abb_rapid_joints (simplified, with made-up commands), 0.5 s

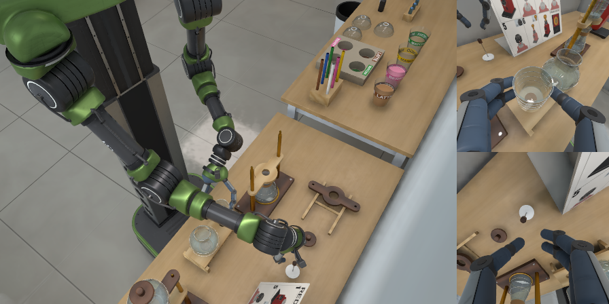R joints -16 29 64 -144 71 -59, 635 5 156, -3 3 -100, -34 -94 -2, 26, tips 0 -22 145, 12 21 147, -12 21 147. L joints -24 -28 111 64 -58 32, 361 -22 153, 66 -48 -57, -59 -81 0, 50, tips 0 33 145, 12 -34 146, -12 -33 146. Torso joints 691. Base. Camera 854 -381 1286, -45 39 -80, 71 70 -6
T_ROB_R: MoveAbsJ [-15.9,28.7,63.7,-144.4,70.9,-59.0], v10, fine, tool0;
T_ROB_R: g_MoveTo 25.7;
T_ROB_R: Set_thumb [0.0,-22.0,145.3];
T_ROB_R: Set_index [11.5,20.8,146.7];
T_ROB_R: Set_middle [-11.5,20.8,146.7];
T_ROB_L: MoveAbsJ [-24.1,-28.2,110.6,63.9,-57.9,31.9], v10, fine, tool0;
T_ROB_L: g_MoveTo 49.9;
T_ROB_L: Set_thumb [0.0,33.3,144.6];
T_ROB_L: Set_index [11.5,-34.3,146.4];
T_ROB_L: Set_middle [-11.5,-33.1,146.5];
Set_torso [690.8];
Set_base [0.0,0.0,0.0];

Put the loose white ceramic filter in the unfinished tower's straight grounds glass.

T_ROB_R: MoveAbsJ [-17.9,33.7,50.6,-147.9,57.9,-55.3], v150, fine, tool0;
T_ROB_R: g_MoveTo 26.1;
T_ROB_R: Set_thumb [0.0,-22.3,145.3];
T_ROB_R: Set_index [11.5,20.7,146.8];
T_ROB_R: Set_middle [-11.5,20.7,146.8];
T_ROB_L: MoveAbsJ [-31.3,-42.7,128.9,50.0,-36.6,56.7], v200, fine, tool0;
T_ROB_L: g_MoveTo 34.9;
T_ROB_L: Set_thumb [0.0,14.3,139.6];
T_ROB_L: Set_index [11.5,-16.3,142.4];
T_ROB_L: Set_middle [-11.5,-17.1,142.5];
Set_base [0.0,-0.1,0.0];
